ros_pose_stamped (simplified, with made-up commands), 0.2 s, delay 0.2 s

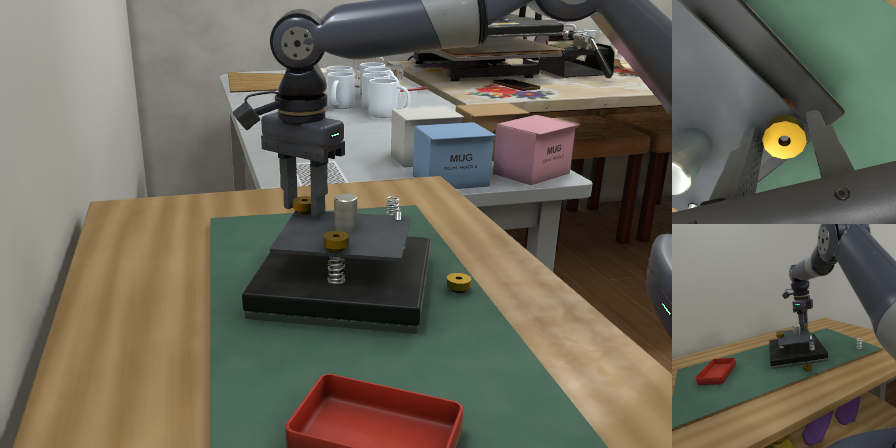R 678 100 109, 0 -1 -100, 89 -46 0, 40. Base. Camera 465 999 444, 17 -91 -37, -98 -18 0
pose: {position: {x: 0.6782, y: 0.0998, z: 0.1093}, orientation: {x: 0.855, y: 0.519, z: -0.004, w: 0.003}}
gripper: {position: 0.0400}
base: {forward: 0.0000, left: 0.0000, turn_left: 0.000}

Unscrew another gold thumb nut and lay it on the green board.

pose: {position: {x: 0.6781, y: 0.0994, z: 0.1094}, orientation: {x: 0.996, y: 0.090, z: -0.003, w: 0.003}}
base: {forward: 0.0000, left: 0.0001, turn_left: 0.000}
